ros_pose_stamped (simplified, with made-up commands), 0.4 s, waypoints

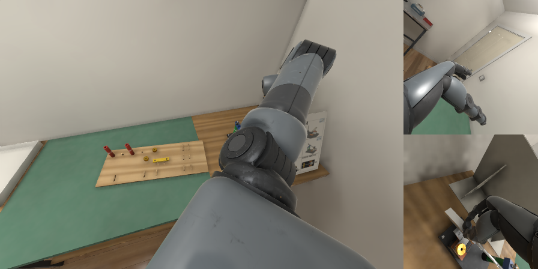R 99 -747 949, 19 3 -98, -89 42 -16, 9, tips 17 28 124, 25 61 125, 6 45 63, -14 43 56. L 486 276 1347, 74 -67 -2, -66 -74 11, 96, tips 17 13 122, 29 -106 123, 6 -107 125, -18 -107 121. Base. Head -57 48. Camera 94 -67 1477, 37 -56 -74, -83 -55 0
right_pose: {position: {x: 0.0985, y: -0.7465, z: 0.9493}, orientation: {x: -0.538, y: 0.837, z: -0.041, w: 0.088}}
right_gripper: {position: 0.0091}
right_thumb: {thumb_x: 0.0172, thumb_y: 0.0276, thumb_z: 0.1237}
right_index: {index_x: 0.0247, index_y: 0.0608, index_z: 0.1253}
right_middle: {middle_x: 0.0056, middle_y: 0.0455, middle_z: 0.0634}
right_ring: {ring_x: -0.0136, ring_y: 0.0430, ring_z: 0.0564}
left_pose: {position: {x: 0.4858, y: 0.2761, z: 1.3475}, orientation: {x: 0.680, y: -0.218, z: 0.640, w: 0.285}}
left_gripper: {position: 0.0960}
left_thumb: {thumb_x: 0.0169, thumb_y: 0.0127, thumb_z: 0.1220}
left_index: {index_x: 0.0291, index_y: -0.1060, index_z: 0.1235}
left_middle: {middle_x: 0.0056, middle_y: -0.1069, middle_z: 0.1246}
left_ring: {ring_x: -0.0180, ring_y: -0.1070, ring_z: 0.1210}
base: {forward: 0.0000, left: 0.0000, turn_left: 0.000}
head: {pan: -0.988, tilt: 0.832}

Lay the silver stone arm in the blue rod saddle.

right_pose: {position: {x: 0.0972, y: -0.7469, z: 0.9430}, orientation: {x: -0.539, y: 0.836, z: -0.038, w: 0.094}}
right_gripper: {position: 0.0000}
right_thumb: {thumb_x: 0.0210, thumb_y: 0.0479, thumb_z: 0.1175}
right_index: {index_x: 0.0227, index_y: 0.0417, index_z: 0.1171}
right_middle: {middle_x: 0.0056, middle_y: 0.0455, middle_z: 0.0633}
right_ring: {ring_x: -0.0134, ring_y: 0.0426, ring_z: 0.0567}
left_pose: {position: {x: 0.4856, y: 0.2769, z: 1.3473}, orientation: {x: 0.679, y: -0.218, z: 0.640, w: 0.285}}
head: {pan: -0.986, tilt: 0.831}
